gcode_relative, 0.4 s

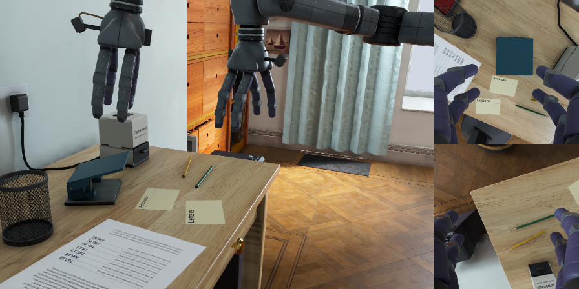R 613 74 143, 0 0 -100, 0 100 0, 151, tips 22 -87 176, 22 87 176, -22 87 176, -22 -87 176. L 738 375 201, 12 11 -99, 66 -75 0, 93, tips 22 56 176, 22 -56 176, -22 -56 176, -22 57 176. Camera 122 902 363, 55 -78 -29, -82 -58 2

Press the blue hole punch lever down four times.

M2
